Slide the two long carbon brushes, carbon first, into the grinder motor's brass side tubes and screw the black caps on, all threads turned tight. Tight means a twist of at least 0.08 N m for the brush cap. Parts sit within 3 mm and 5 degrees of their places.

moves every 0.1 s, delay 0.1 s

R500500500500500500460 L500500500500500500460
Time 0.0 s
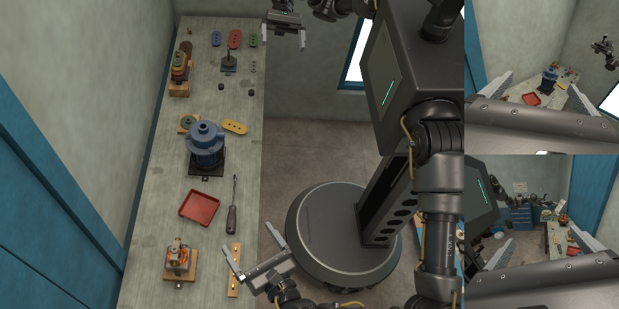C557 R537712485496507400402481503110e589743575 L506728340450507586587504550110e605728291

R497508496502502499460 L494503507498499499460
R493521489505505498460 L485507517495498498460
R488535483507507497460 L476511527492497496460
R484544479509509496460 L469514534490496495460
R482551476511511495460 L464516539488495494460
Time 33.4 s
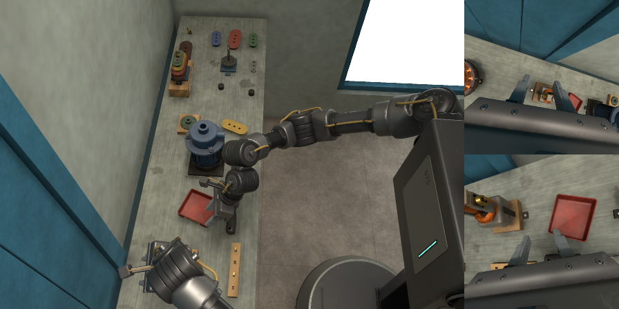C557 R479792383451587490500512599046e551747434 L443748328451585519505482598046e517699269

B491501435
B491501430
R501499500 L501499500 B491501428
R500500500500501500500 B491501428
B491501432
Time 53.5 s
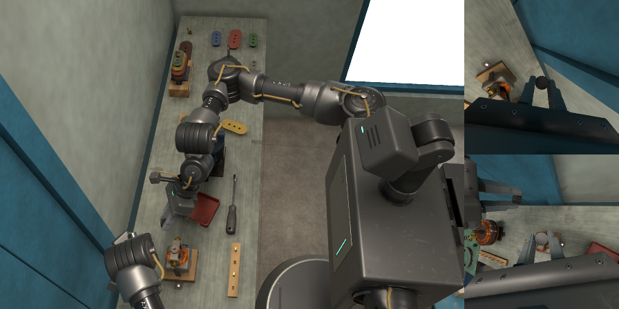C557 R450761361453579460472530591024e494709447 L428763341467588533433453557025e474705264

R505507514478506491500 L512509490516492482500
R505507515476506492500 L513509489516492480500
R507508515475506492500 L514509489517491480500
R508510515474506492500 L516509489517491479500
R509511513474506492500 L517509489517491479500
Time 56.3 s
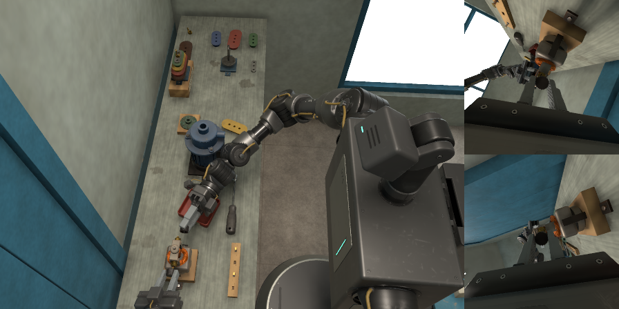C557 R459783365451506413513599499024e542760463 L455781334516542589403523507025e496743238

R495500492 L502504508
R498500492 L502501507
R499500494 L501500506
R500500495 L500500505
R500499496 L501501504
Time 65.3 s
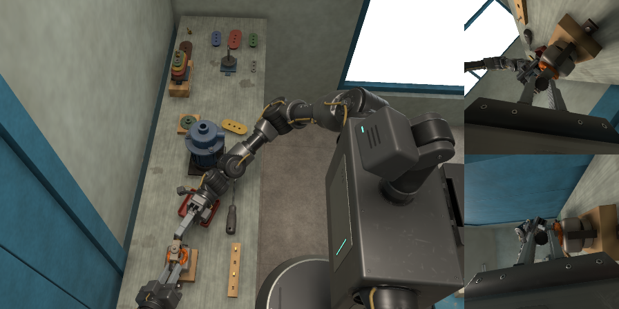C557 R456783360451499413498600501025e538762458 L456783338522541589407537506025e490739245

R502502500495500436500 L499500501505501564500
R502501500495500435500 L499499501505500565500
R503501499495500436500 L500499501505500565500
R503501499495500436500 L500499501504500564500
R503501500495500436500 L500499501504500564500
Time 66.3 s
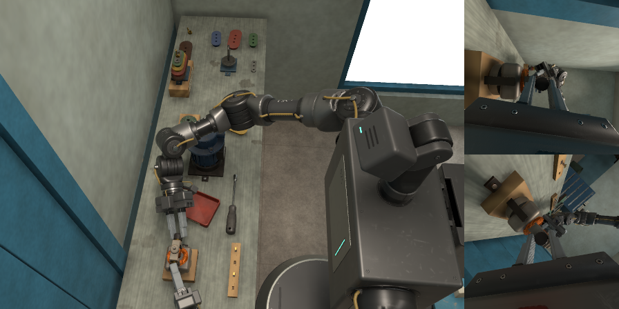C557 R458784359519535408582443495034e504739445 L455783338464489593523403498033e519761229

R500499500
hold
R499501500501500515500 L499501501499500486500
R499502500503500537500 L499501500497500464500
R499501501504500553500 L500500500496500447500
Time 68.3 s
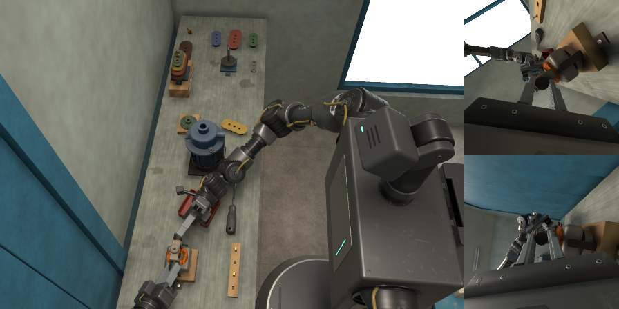C557 R456783360453484413464593503025e536763455 L456783338535532588426567505025e486736252

hold
hold
R501500500498500476500e500492511 L501501500502500524500
R501501500496500452500 L500502500504500547500
R501501499495500439500 L500502500505500561500
R502501499495499437500 L500501500505501564500
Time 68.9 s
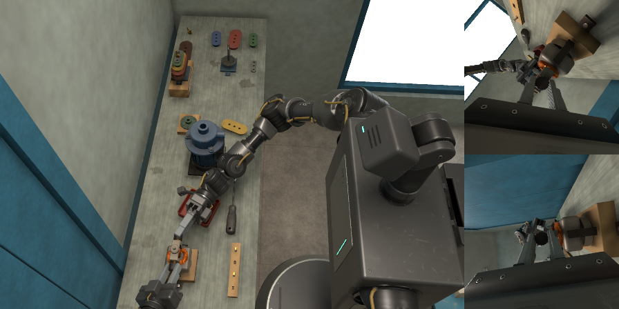C557 R456783360450502413504600500025e536760459 L455783338519541589405532506025e491739243

R502501499494499436500 L500501501505501564500e534516462
R503501499494500435500 L499501501504500564500
R503501499495500436500e462472493 L499500501504500564500
R503501499495500436500 L499500501504500564500
R504501499495500435500 L499500501504500565500
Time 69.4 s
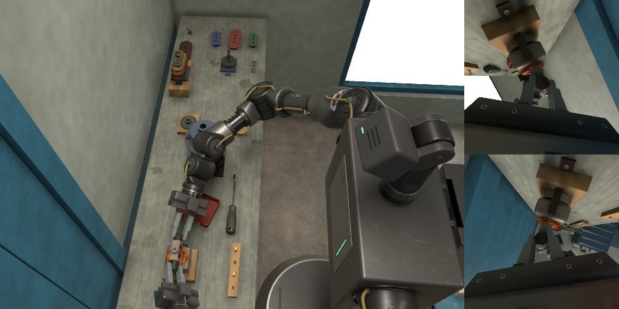C557 R457784359476540412591542494025e523748462 L455783339475530592429429504025e508748226

R504500499495500435500 L499500501504500564500
R504500499495500435500 L499500501504499564500
R504499499496500438510e458476453 L500500501504499562510
R503499499497500457508e470480465 L500500500502499544508
R503499499499500480500
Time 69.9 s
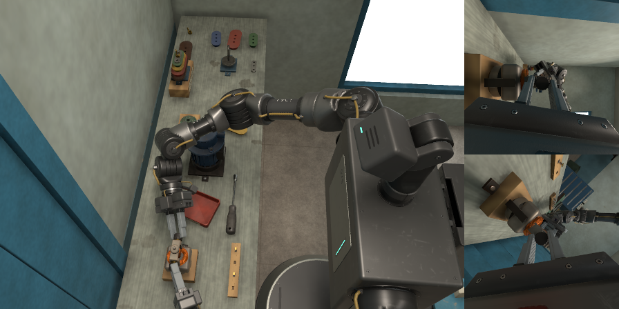C557 R457784359520535408580440495025e503737445 L455783339465487593528404497035e519762230

R502499500
R501499501501500503500 L502499501500500498500
R499501500502500522500 L500500500499500479500
R498502500503500543500 L499501500497500456500e496485482
R498500501504500558500 L500500500495500442500
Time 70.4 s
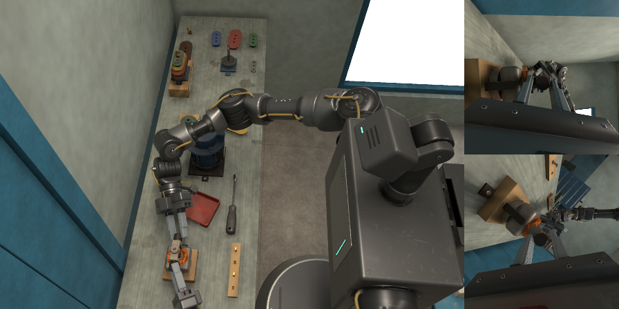C557 R458784359517537409585448495033e501735443 L455783339464491593518402498033e519762231

R499499502505501564500 L502500501495500437500
R498499501504501564500 L502501500495500437500
R497499500504500564500 L500501499495500437500
R497499500504500564500e538522517 L499501499495501436500e463470511
R499499501504501565500 L500501500495501435500
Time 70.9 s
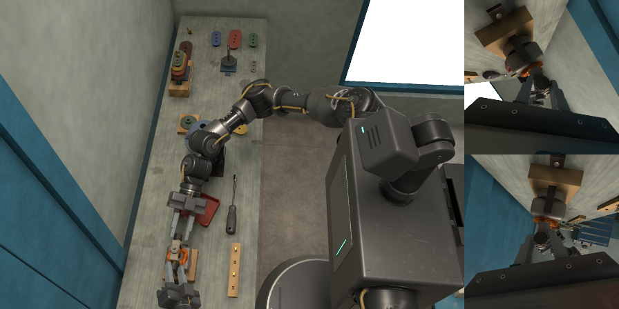C557 R457784359473538411586551495033e520745461 L455783339478533592422437505033e510751225

R499498501504501565500 L501500501495501435500
R499498501505501565500 L502499501494501435500
R499498501505501564500 L501499500495501435500
R500500500504501563467 L501499500495500436467
R500500500503501546500 L500499501497500454500e475483542
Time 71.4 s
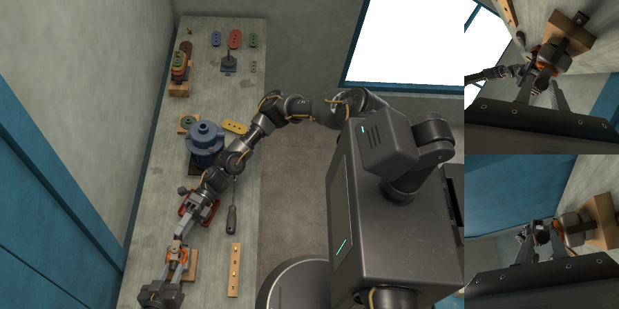C557 R456782359451498413493600501033e534757461 L456784338524539589410542506033e492740240

R501500500501501522500
L499498501500500496500
R501499500500500499500 L499499501500500502500
R500500500498499480500e499491509 L499499501502500519500
R500501500496500458500 L499500501504500542500
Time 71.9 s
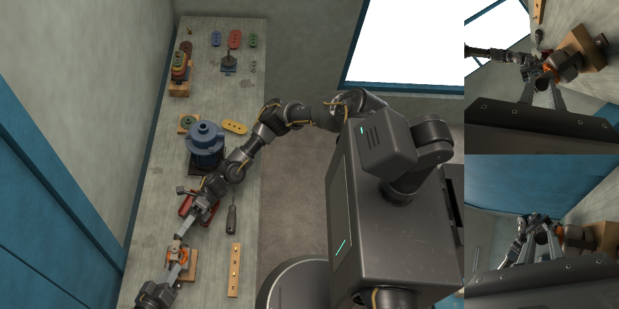C557 R456783359453486413466594503025e535762456 L456784338534534588424565505025e486736251

R501501500496500442500 L499500501505500558500
R501501500495500437500 L499499501505500563500
R502501500495500436500e477471511 L499499502506501565500
R502501500495500437500 L499498502506501564500
R503501500495500436500 L500498502505501565500
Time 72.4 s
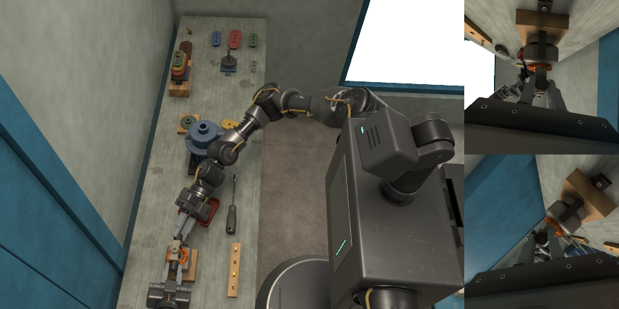C557 R456783359459527413561579496025e530752464 L455784339493542591404471506025e499742231

R503501500495500436500 L500498502505501565500
R503501500495500436500 L501498501505501564500e530527495
R504500500495500435500 L501498501505500565500
R504500500496500436500 L501498501504500564500
R504500500496500438510 L502499501504500564510
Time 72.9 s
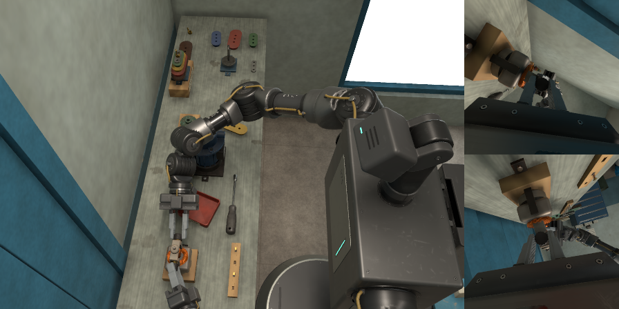C557 R457784359503542409598480494025e512740455 L454783339463507593482402500025e515755225

R503499500497500453508 L502500501503500549508
R503499500499500476500 L503501501501499525500
L502500501
hold
R500501500501500516500e511505519 L500500500499500486500
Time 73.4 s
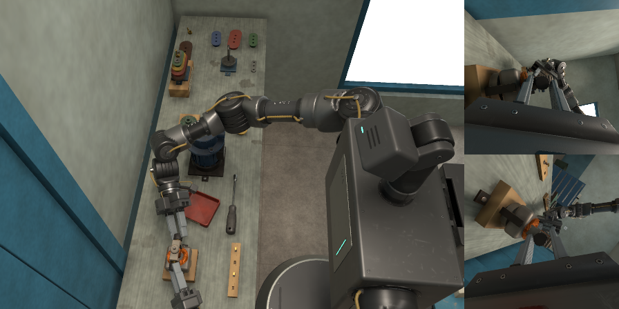C557 R458783359523532408574433495033e499735439 L455783339465484592536407497033e519763232

R498502500503500538500 L499501500497501463500
R498501501504501555500 L500500500496501446500e490478480
R498499501504501563500 L502499501495500438500
R498498501504500565500 L502500500495500436500
R497498500504500565500 L500501499495500436500
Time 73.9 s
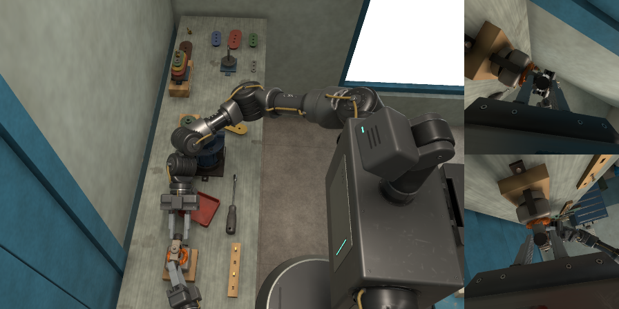C557 R458784359493544410600502494033e511740455 L455783339466516593462407502033e515756225

R497499500504501565500e540522521 L500502499495501435500
R498499501504501565500 L500501500495501436500
R499498502505501565500 L501500501495501436500
R499499502505501565500 L501500501494501436500
R499499501504501565500 L501500500495501435500
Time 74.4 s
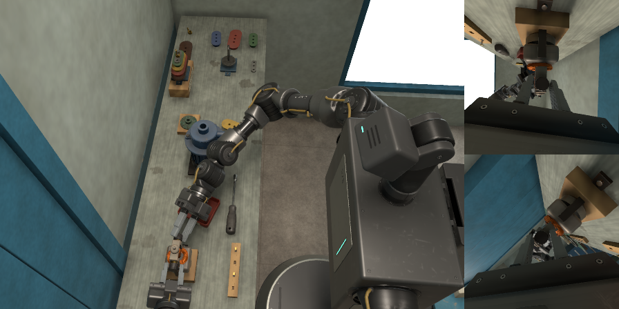C557 R457783359455519412542591498033e529751463 L455784339503543590401492506033e500743231

R499499501504501565500 L501499500495500435500
R500499500503501551467 L501498501496500448467e472481546
R501499501502501528500 L500497502498500473500
R502500500
hold
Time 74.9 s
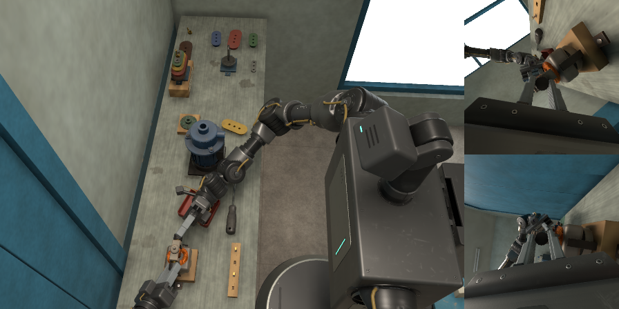C557 R456783359453485413464593503025e535762456 L456783339535533588426567505025e486735250

L500500500501500500500
hold
R501500499499500486500 L500500500501500513500
R501501499497500463500e500487516 L500501500503500537500
R501501499496500444500 L499501500505500556500
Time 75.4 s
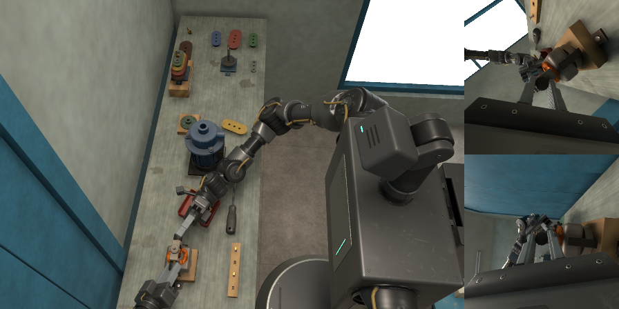C557 R456783359452489413475597502025e535761457 L456783339531536588419558505025e486735249

R502501499495500436500 L499501500505501564500
R502501499494500435500 L499500500505501565500
R503501499494499435500 L499500501505501565500e533517467
R503501499495500435500 L500500501505500564500
R503501499495500435500 L500499501504500564500
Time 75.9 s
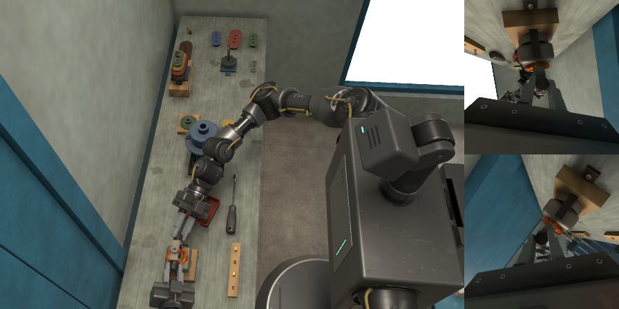C557 R456784359465532412573568495025e528750463 L455783339486538591411454505025e502744228

R504501499495500435500e460476479 L500499500504500564500
R504500499495500434500 L500499501504500565500
R504500499496500435500 L500499501504500565500
R504500499496500437500 L500499501503499564500
R504499499497500448500 L501500500503499552500
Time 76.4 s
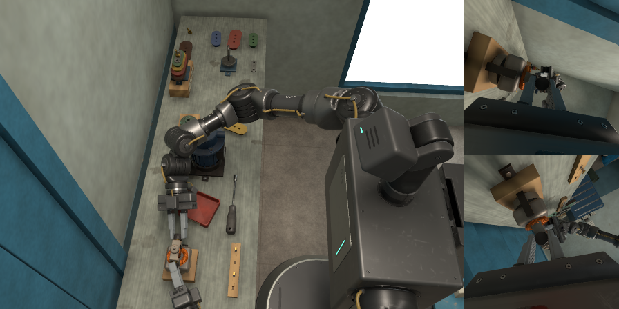C557 R457784359510540409593465494025e508739452 L455783339463499593500400499025e517757227

R503498499499500470500 L501500500501499530500
hold
hold
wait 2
R501499500500500500500
hold
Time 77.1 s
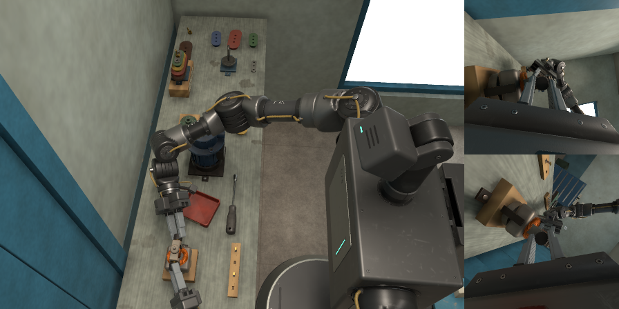C557 R457783359523532408575434495025e500735440 L455783339466483593536407497025e518762232

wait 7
R501500500500500500510 L501501500499500500510
R501500500500500500508 L501501500499500500508
hold
hold
hold
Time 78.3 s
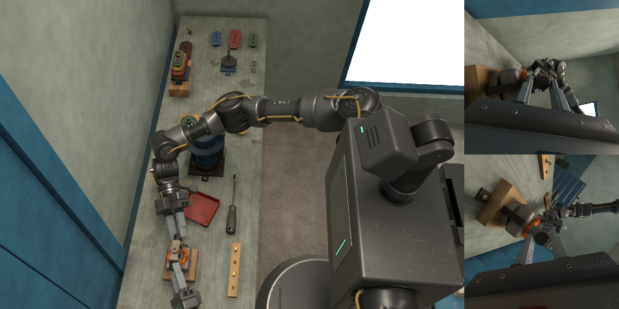C557 R458784359523532408575434495033e499735440 L455783339466484593536407497033e518762232

hold
R500501500501500512500 L499500500499500487500
R500501500503500534500 L499500500497500465500
R500500500504500553500 L500500500496500447500
R499498501505501562500 L502499501495500439500
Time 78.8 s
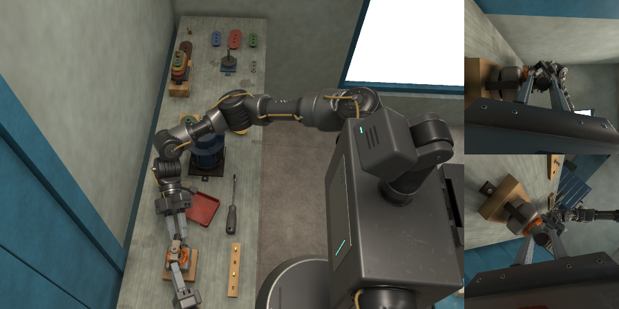C557 R458784359516538409586450495033e503737445 L454783339464493593516401499033e518760229

R498499501505501565500 L502500501495500436500
R497499501504500564500 L500501499495500436500e469469498
R497499500504500564500e539521521 L500501499495500436500
R498499501504501564500 L500501499495501436500
R499498501504501564500 L501500501495501436500
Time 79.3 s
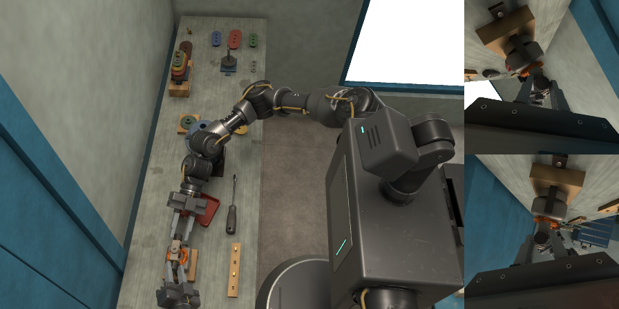C557 R457784359472537411584553495033e523747462 L455783339480534592420440505033e507747226

R500499501505501565500 L501500501495501435500
R499499501505501565500 L501499501495501435500
R499500501504501565500 L501499500495501435500
R500499500503501554495 L501498501496500446495e470483548
R501500500502501531500 L500498501498500469500
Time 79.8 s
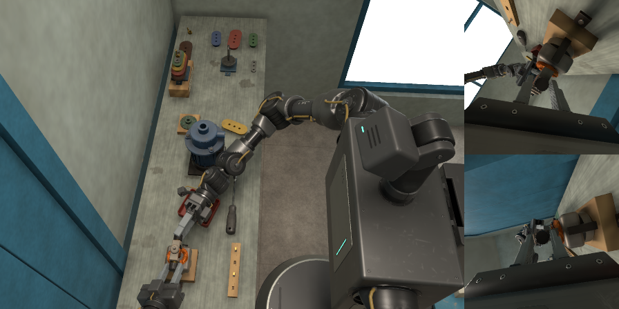C557 R456782359451496413491600501033e535760459 L456784339525539589410544506033e490738244

R501499500501500511500
R501499499500500502495 L501499500500500499500
L501500500500500500495
R500499499500500500495
L500500500500500500495
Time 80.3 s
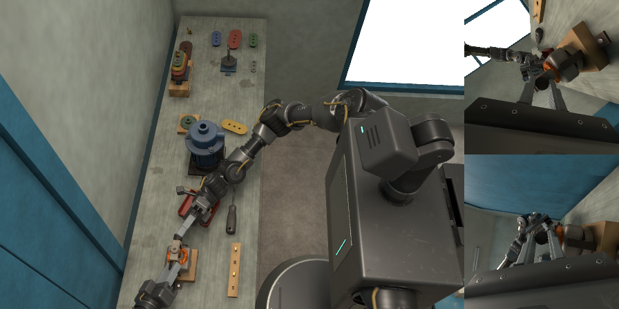C557 R456783359453484413464593503025e535762456 L456783339535532588426567505026e486735251

R501499499500500500495
R500499499499500488500 L500501500501500511495
R500500499497500465500e499488515 L500501500502500535500
R500501499495500446500 L500501500504500555500
R501501498495500438500 L499501500505500563500
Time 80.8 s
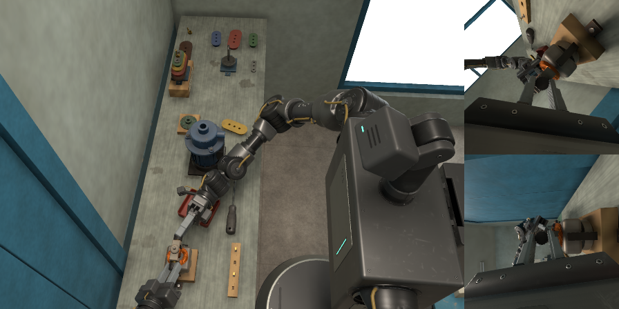C557 R456783359450498413494600501025e535760458 L456783339524540589409541506025e488737245

R501501498494499437500 L499501500505501563500e532514459
R502502498494499436500 L499500501505501563500
R502502498494500436500 L499500501505500563500
R503501498495500436500 L499500501505500565500
R503501498495500436500e460476479 L500500500504500565500
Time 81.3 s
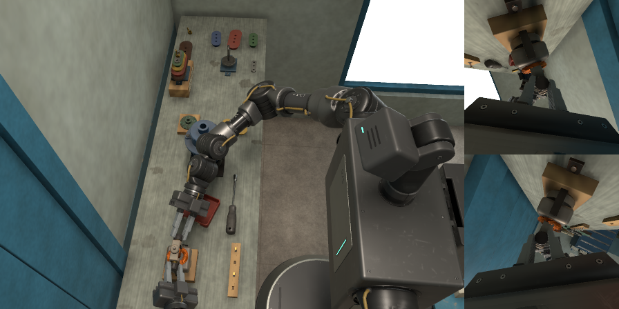C557 R457783359472538412586551494025e525748463 L455783339479533592422438505025e505746226

R503501498495500436500 L500500500504500564500
R504501498495500435500 L500499500504500564500e519525510
R504501498495500437500 L500499500504500563500
R504500498496501447510 L500500500503499553510
R503499498499501468508e480488473 L500500500501499532508
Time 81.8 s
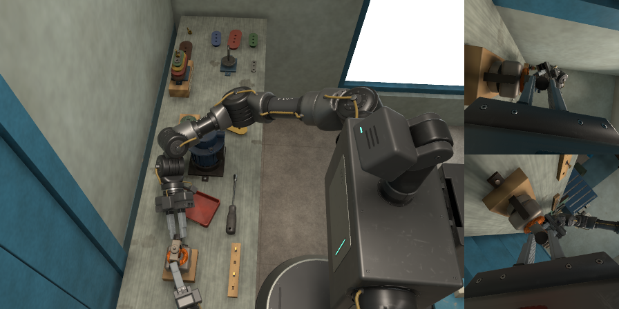C557 R457783359517536408585448495025e505737447 L455783339464491593519402498025e517759228

hold
R501500500
hold
hold
R500500500500500509500 L500500500499500491500
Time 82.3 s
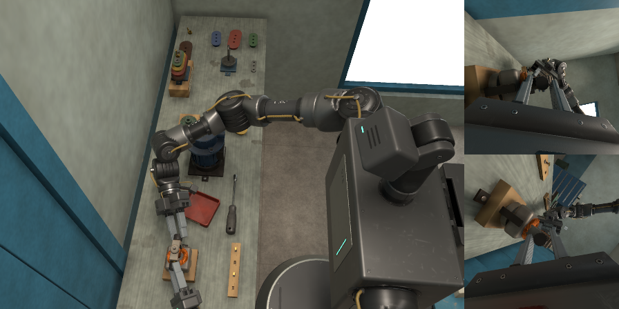C557 R458783359523533408574433495033e500734440 L455783339466484593536407497035e517762232

R500501500502500530500 L500500500498500470500
R499501501504500551500 L500500500496500450500
R499500502504500561500 L501500501495500440500e486475482
R498499501504500564500 L501500500495500437500
R497499501504500565500 L500501499495500436500
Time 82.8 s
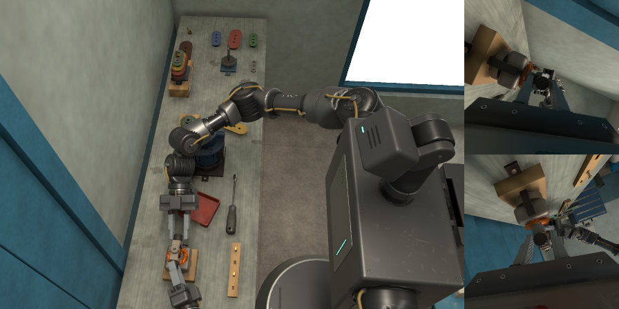C557 R458784359496544410600496494033e510740454 L455783340465513593469405502033e515756226

R497499500504501565500 L500501499495500435500
R498499501504501564500e537524514 L500501500495500436500
R499499501505501564500 L501500501495501435500
R499498501505501564500 L501500501495501435500
R499499501504501564500 L501500500495501436500
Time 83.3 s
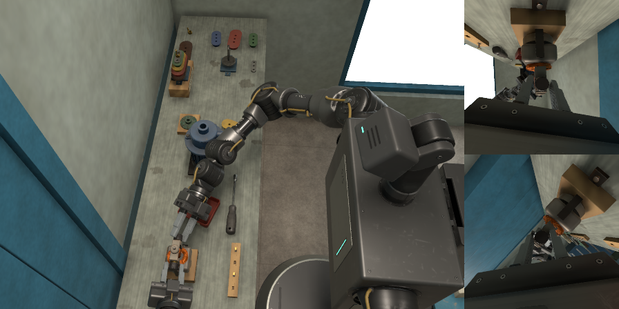C557 R457783359456521413548588497033e528750464 L455783339500543590401486506033e500743230

R499499500504500564500 L502499500495501436500
R500500500504501558495 L501498501496500443495
R501500500503501536500 L500498502497500464500
R502501500501500514500
R501499500500500503495
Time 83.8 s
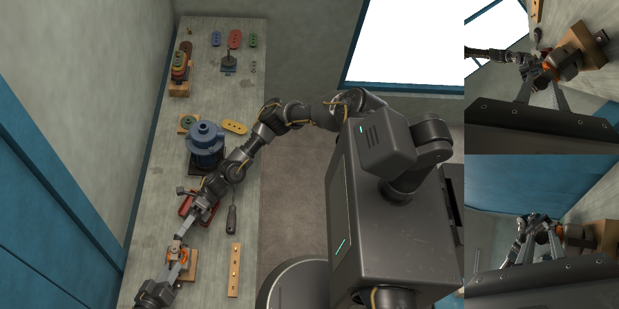C557 R456783359453485413465594503028e535762456 L455783339535533588425566505033e486736251

L501499500501500500500
R501499499500500500495 L500500500501500500495
L500500500
R501499499499500500495 L500500500500500500495
hold
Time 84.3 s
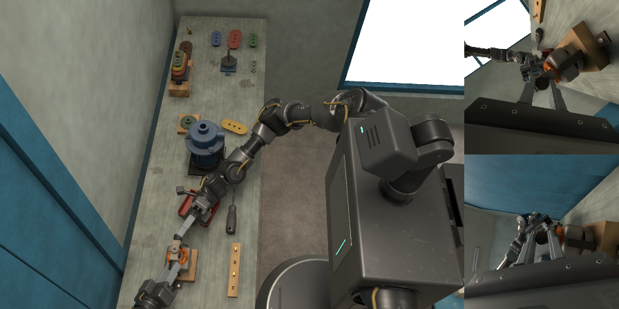C557 R456783359453485413464593503025e535762456 L456783339535532588426567505025e485736252

L500500500500500500495
R500499499499499494500 L500501500501500506500
R500500499498499472500e499489512 L500501500502500527500e514506470
R500501499496499450500 L500501500504500549500
R500501498495500439500 L500501500505500561500
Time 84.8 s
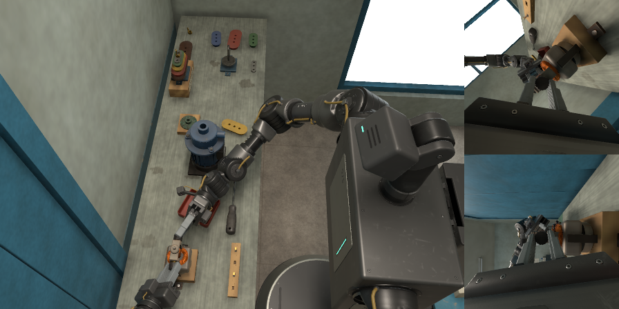C557 R456783359451495413487599502025e535760458 L456783339527539588412547506025e488736247

R501501498495500437500 L499501500505500563500
R502502498494500437500e473472507 L499501500505500564500
R502502498494500437500 L499500501505500564500
R502502498494500436500 L499500501505500564500e533523481
R503501498495500435500 L499500500505500565500
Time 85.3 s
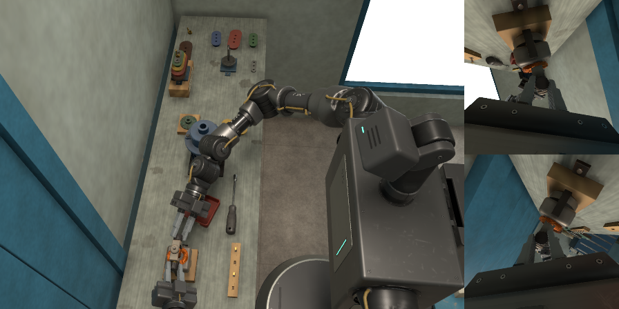C557 R457783359469536412581558495025e525747463 L455783339481535592417444505025e504745227

R503501498495500435500 L499500500504500565500
R504501498495500437500 L501499500504500563500
R504499498496500447500 L503498500503499553500
R503499498497500459500 L502499500503499541500
R503500498498500471500 L501500500502500529500
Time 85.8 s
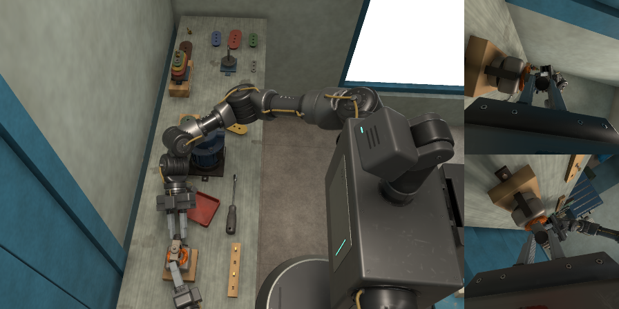C557 R457783359510541409592462493026e507738451 L455783339463498593503400499026e517758227

R503500498498500480500 L500500500501500520500
L501500500500500511500
R503499499499500495500
R503500499 L502501500500500502500
hold
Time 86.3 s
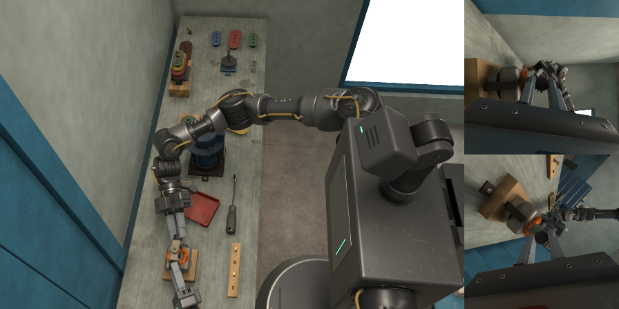C557 R457783359519536408581442494025e502736443 L455783339464489593525403498025e518761230

R501499500500500500504 L501499500500500500500
hold
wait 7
R501499500500500500512 L501499500500500500512
hold
hold
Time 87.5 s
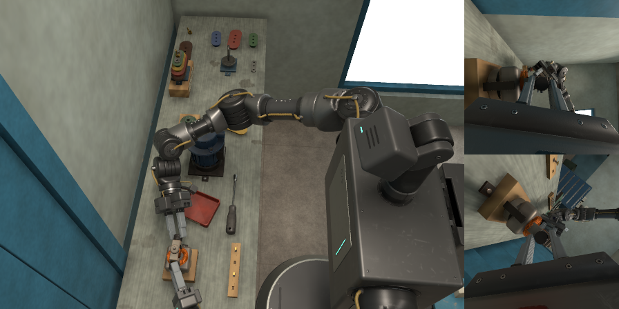C557 R457783359519536409581442494036e502736443 L455782339464489593525403498035e518761230

hold
R500500502500500500513 L500501498500500500513
R500497506 L502501493500500501500
R501493512499499499520 L505498487500500501520
R502486519500500499500 L506492481
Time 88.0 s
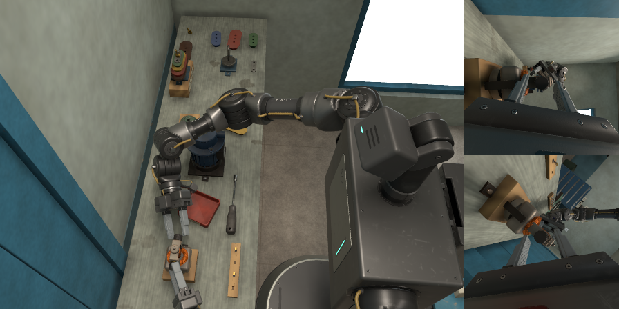C557 R457782361519536408581442494057e502736444 L455783338464488593526403498057e518761230

R504481524 L505484478
R507472525 L504472477
R510465522 L504463480
R511461513 L504457486
R511462505 L505458493
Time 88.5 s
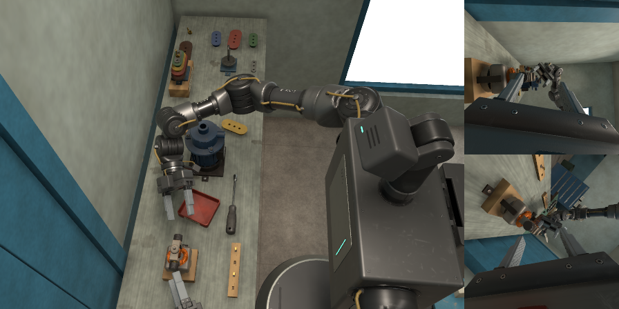C557 R460769371519536409580441493069e506731455 L458770327464488593526404498070e521754218

R509470498499499500500 L505466498
R506480496 L503477501
R503490497 L502489501
hold
hold
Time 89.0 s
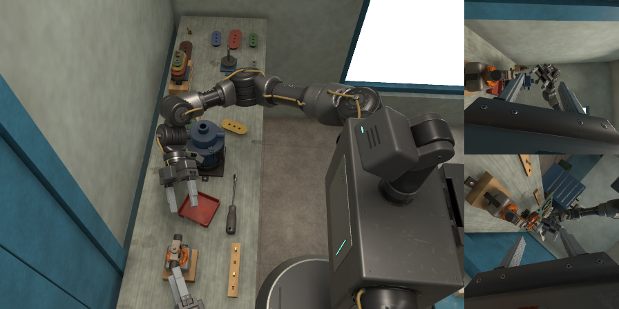C557 R464758371519535408580441494069e509729460 L459758327464488593526404498070e521748213

hold
hold
hold
hold
hold
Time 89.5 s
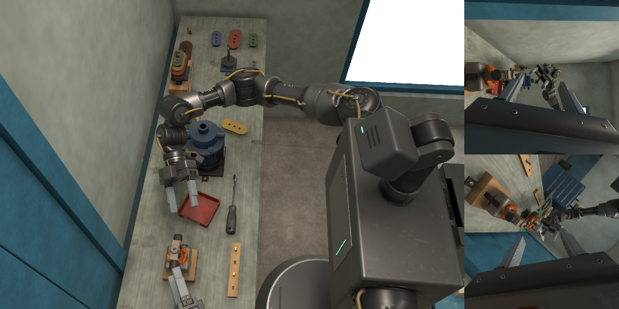C557 R464758371519535408580441494069e509729460 L459758327464488593526404498070e521748213

hold
hold
hold
hold
hold
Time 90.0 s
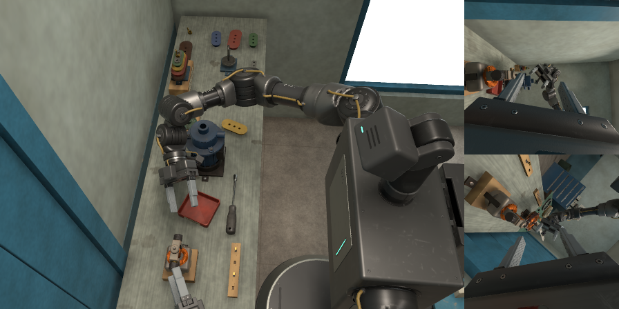C557 R464758371520535408580441494069e509729460 L459758327464488593526404498070e521748213

done
